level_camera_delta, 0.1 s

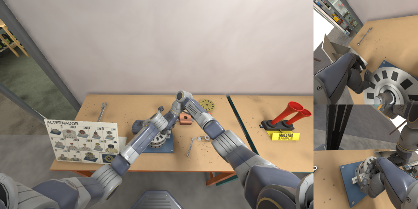R 70 690 364, 1 100 0, -76 0 -65, 7, tips 17 31 106, 18 63 108, 6 43 74, -10 41 66, -22 39 59. L -92 689 363, -1 100 1, 91 1 -41, 7, tips 17 -31 106, 18 -63 108, 6 -43 74, -10 -40 66, -21 -39 60. Base. Head 0 50. Camera 810, 0 77 64, 100 0 0

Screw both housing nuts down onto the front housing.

R500499498500500500500t500500500i500501500m500500500r500500500l500500500 L500499498499500500499t500500500i500500500m500500500r500500500l501500500 B500500500
